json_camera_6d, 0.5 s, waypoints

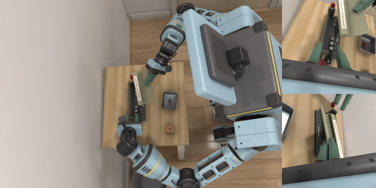R 32 -53 1393, -48 81 33, -68 -11 -72, 3. L -43 109 1350, 8 -51 86, 99 -6 -12, 36. Base. Camera 1392, -14 -33 -93
{"right": {"position": [0.032, -0.053, 1.393], "rotation": [0.550, 0.571, -0.610, -0.682, -0.115, -0.722], "gripper": 0.003}, "left": {"position": [-0.043, 0.109, 1.350], "rotation": [-0.116, -0.856, -0.503, 0.990, -0.061, -0.125], "gripper": 0.036}, "base": [0.000, 0.000, 0.000]}

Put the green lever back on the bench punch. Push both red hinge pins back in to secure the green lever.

{"right": {"position": [0.004, 0.003, 1.380], "rotation": [0.435, 0.664, -0.608, -0.693, -0.185, -0.697], "gripper": 0.000}, "left": {"position": [-0.046, 0.160, 1.355], "rotation": [-0.113, -0.862, -0.495, 0.991, -0.060, -0.123], "gripper": 0.036}, "base": [0.000, 0.000, 0.000]}
